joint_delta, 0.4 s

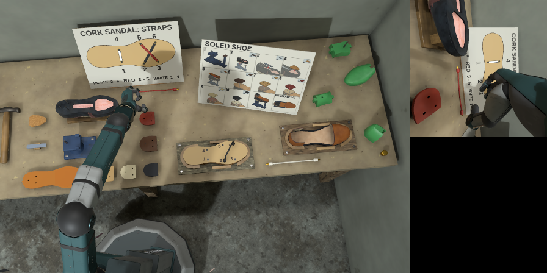R joints 93 31 87 10 -51, 11 -697 122, -48 -36 -80, 58 -81 2, 23, tips 16 21 106, 16 73 108, 6 43 74. Torso joints 481. Base. Camera -309 -195 1482, 4 -28 -96, -99 -15 0

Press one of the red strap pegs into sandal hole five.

R546654308544506499t500500500i500500500m500500500
